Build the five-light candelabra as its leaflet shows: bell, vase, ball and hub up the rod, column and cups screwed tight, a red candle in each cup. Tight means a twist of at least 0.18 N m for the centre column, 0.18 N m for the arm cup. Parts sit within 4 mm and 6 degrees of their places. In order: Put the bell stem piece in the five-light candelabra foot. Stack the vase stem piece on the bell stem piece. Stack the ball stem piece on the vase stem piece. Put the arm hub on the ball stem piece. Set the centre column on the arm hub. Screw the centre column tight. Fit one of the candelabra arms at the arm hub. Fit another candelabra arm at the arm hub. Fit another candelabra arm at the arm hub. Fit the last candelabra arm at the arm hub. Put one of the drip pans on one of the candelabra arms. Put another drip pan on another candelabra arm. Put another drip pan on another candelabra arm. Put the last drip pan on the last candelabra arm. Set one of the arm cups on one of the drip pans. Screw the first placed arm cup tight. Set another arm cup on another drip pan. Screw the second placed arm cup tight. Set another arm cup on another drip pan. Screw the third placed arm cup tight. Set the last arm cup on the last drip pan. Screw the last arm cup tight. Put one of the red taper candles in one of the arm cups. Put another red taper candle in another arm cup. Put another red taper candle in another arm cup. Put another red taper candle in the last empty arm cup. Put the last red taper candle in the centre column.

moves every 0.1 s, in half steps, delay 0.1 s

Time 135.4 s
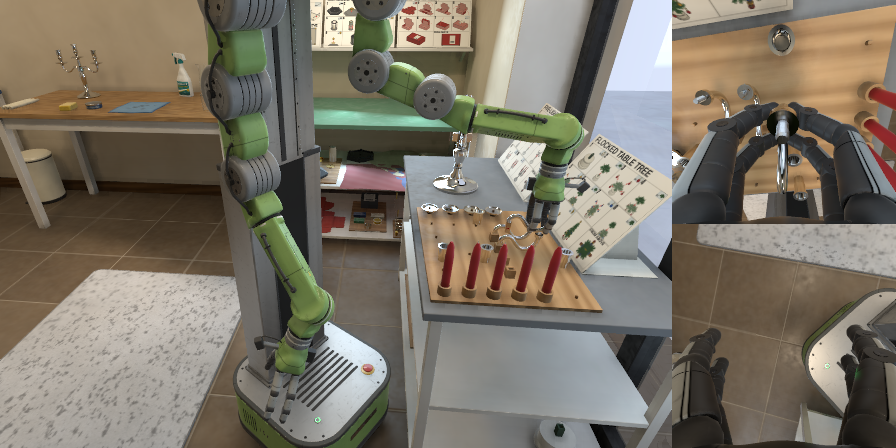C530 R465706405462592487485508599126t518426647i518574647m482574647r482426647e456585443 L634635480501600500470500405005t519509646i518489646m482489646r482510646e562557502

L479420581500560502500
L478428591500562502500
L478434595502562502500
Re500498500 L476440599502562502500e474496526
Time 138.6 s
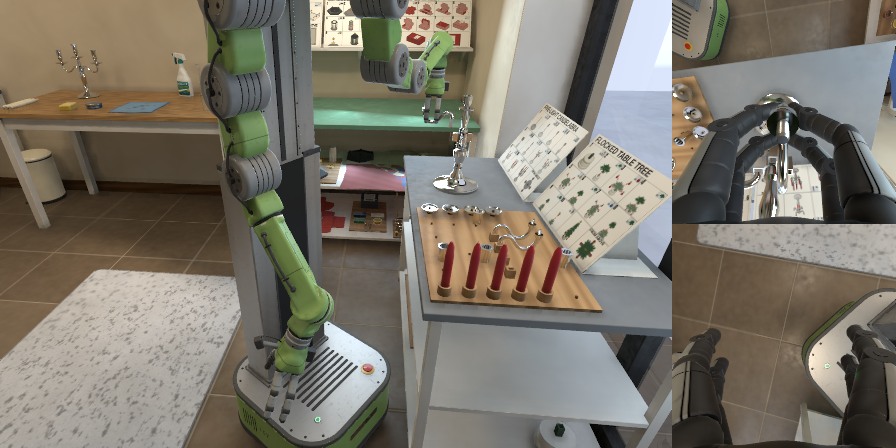C530 R465705406463592487485508599126t518426647i518574647m482574647r482426647e457584443 L590604625500600500525500597005t519509646i518489646m482489646r482510646e553555559

hold
L500500498
L500500498
L500500496
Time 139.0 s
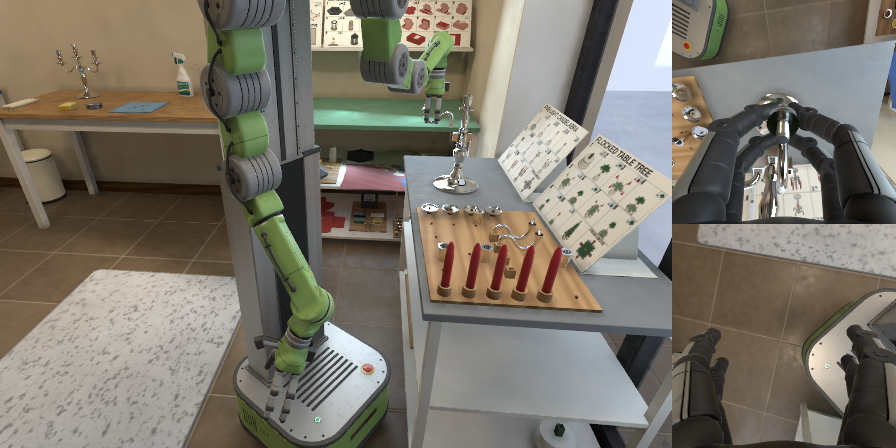C530 R465705406462592487485508599126t518426647i518574647m482574647r482426647e457584443 L590605625500600500524500597005t519509646i518489646m482489646r482510646e553555559

hold
hold
hold
L509498487498500500500
L518500473498502500500
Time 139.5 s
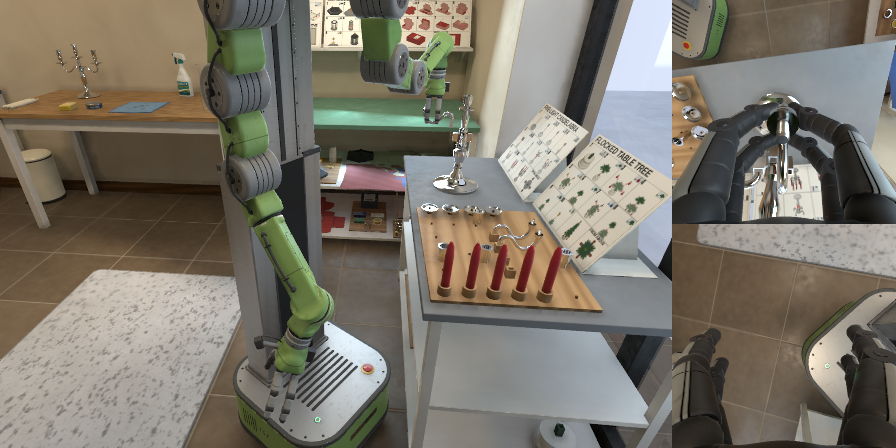C530 R465705406462592487485508599126t518426647i518574647m482574647r482426647e457584443 L590605625500600500524500597005t519509646i518489646m482489646r482510646e553555559

L516508473498502500500
L509514483
hold
L500502498
